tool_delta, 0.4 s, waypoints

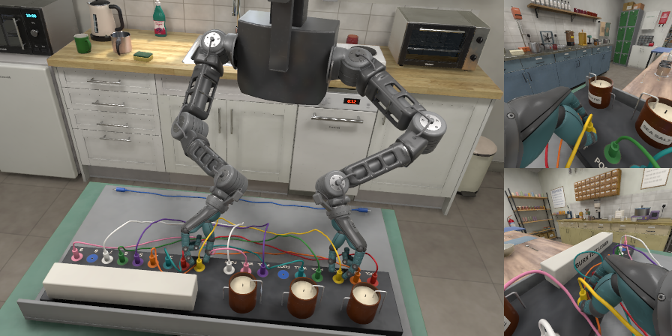R -113 823 722, 10 79 -60, -97 -6 -25, 11, tips 15 29 125, 15 66 126, 6 44 74, -10 40 66. L 251 821 690, -31 84 -45, -81 1 58, 10, tips 15 -29 125, 15 -65 125, 6 -43 76, -10 -40 66. Base. Camera 899, 2 59 81, 100 -3 0

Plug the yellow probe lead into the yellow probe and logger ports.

R508500482500500500499t500501500i500500500m499499503r500500500 L506498483500500500498t500500500i500501500m500499500r500500499 B500500500
